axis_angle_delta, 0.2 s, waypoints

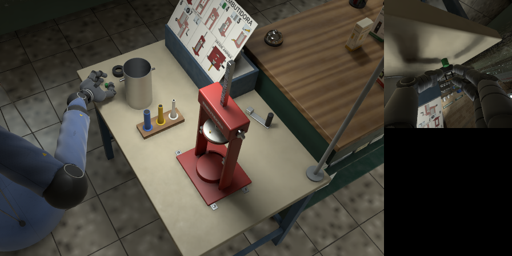R 550 223 41, 25 84 -48, -79 47 40, 20, tips 0 -22 177, 15 21 178, -15 21 178. Base. Camera 848 -966 1387, 5 58 -81, 100 0 5

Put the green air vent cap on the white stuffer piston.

position: 0.0 0.0 -1.0; rotation: -0.04 -0.70 -0.71 0.8; gripper: 2.1; thumb: 0.0 0.0 0.0; index: 0.0 0.0 0.0; middle: 0.0 0.0 0.0
